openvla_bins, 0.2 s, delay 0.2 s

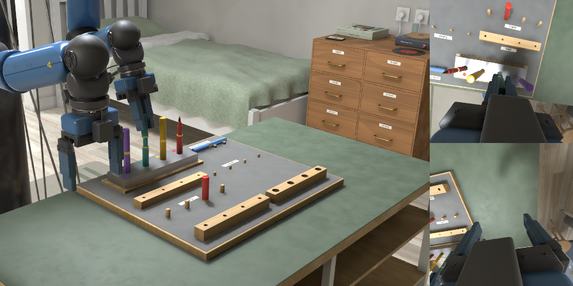R -225 59 1106, -2 93 36, -68 25 -69, 94. L -173 -45 1477, 21 97 14, -68 25 -69, 16. Base. Camera 1474, 3 -93 -36

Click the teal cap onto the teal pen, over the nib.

128 128 128 128 128 128 255 128 129 128 130 126 129 0 128 128 128
